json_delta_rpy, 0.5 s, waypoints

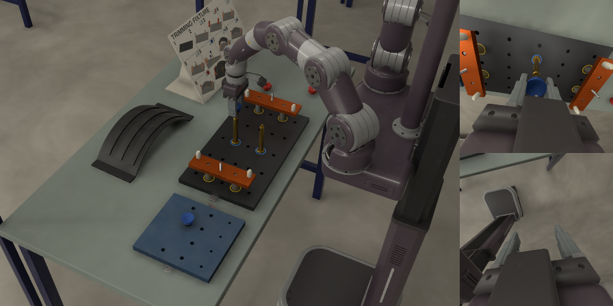R 76 -442 301, 0 -1 -100, 0 -100 1, 74. L 500 -30 174, 0 0 -100, 0 -100 0, 38. Base. Camera -126 1232 1320, 33 -64 -69, -89 -46 0

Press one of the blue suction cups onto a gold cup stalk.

{"right": {"position": {"x": 0.1, "y": -0.1, "z": -0.1}}, "left": {"position": {"x": -0.6, "y": 0.2, "z": -14.5}, "grip": 0.36}}
